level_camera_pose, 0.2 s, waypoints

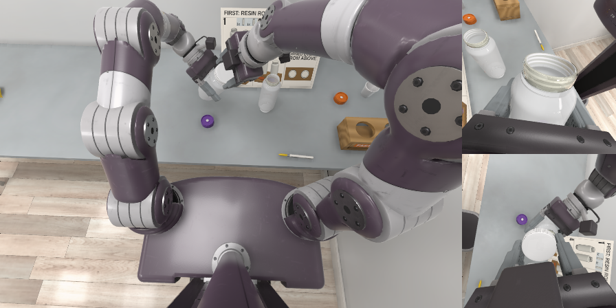R -14 420 401, -46 82 34, -27 -49 83, 54. L -28 558 462, 63 67 -38, -53 2 -84, 70. Base. Head 2 68. Camera 770, 0 93 37, 100 0 0
R497605350454582534473451583054 L493639366563567462447502416070 B500500500 E500500

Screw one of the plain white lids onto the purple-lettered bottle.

R495608351456584531442447561045 L493639366563567462447502416061
